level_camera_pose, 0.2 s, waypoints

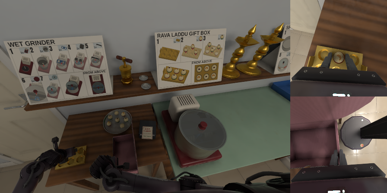R -136 728 120, 20 98 4, 19 0 -98, 5. L -475 768 247, -15 88 44, 95 0 32, 43. Base. Head -9 46. Camera 1602, 0 72 69, 100 0 0
R466682280520598504519500402005 L381692312485588544595500532043 B500500500 E500500

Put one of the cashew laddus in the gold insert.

R466682280520598504519500402000 L381686312485588544595500531043
